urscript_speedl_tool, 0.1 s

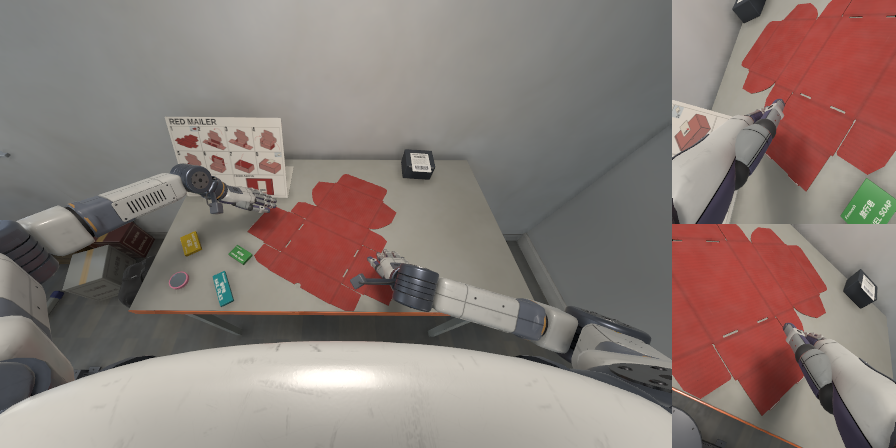R 133 610 205, -1 99 -17, 6 17 98, 28, tips 55 104 74, 26 141 100, 5 154 102, -18 145 97, -40 120 88. L -296 610 438, -14 99 -10, -79 -17 -59, 28, tips 55 -104 74, 26 -140 101, 4 -153 103, -18 -145 98, -40 -123 85. Base. Head 0 56. Camera 1496, 0 83 56, 100 0 0

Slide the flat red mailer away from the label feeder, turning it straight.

speedl(in_tool([-0.009, 0.020, 0.006, 0.00, 0.00, 0.00]), a=5) # right
rq_move(180) # right
set_thumb([0.000, 0.000, 0.000]) # right
set_index([0.000, 0.000, 0.000]) # right
set_middle([0.000, 0.000, 0.000]) # right
set_ring([0.000, 0.000, 0.000]) # right
set_little([0.000, 0.000, 0.000]) # right
speedl(in_tool([-0.010, -0.010, 0.016, 0.00, 0.00, 0.00]), a=5) # left
rq_move(179) # left
set_thumb([0.000, 0.000, 0.000]) # left
set_index([0.000, 0.000, 0.000]) # left
set_middle([0.000, 0.000, 0.000]) # left
set_ring([0.000, 0.000, 0.000]) # left
set_little([0.000, 0.000, 0.000]) # left
set_base([0.000, 0.000, 0.00])
set_head([0.00, 0.00])
